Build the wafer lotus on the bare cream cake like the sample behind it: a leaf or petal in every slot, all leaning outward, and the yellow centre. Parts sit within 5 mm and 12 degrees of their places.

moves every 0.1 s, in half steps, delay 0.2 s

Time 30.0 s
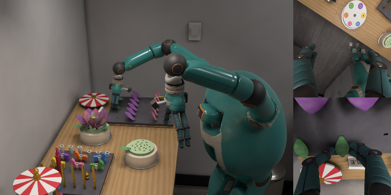C527 R451778779485599501489500401033t500475645i512524646m488525647e529697793 L522678542501600500464501593126t500575645i512426647m488426647e586653559

Ri500501500m500495500
Rt500501500i500499500m500499500
Rt500506498i500496499m500499499
Rt500507498
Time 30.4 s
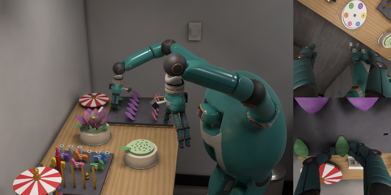C527 R451778779485599501489500401031t500474645i512524646m488520647e529697793 L522678542501600500464501593126t500575645i512426647m488426647e585653559

Rt500506499i500496499m500498499
Rt500504499m500497499
hold
Ri500496499
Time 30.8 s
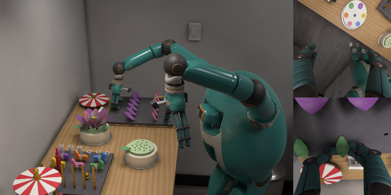C527 R451778779485599501489500401028t500477645i512523646m488521646e529697793 L522678542501600500464501593126t500575645i512426647m488426647e586653559

hold
hold
R498492499
R498482499
R498476499
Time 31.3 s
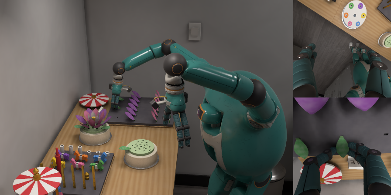C527 R451777779485599501489500401027t500478645i512522646m488521646e529697793 L522678542501600500464501593126t500575645i512426647m488426647e586653559

R500474500
R501458498
R504440489501494498500
R520442454504474495500
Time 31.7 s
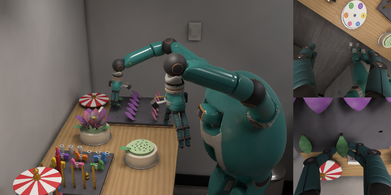C527 R451770778485599501489500401026t500478645i512522646m488520646e530694793 L522678542501600500464501593126t500575645i512426647m488426647e586653559

R535456417505454491500t500503500
R543474394506440489500
R545488387504436489500
R548494383502434488500t500503499m500497499
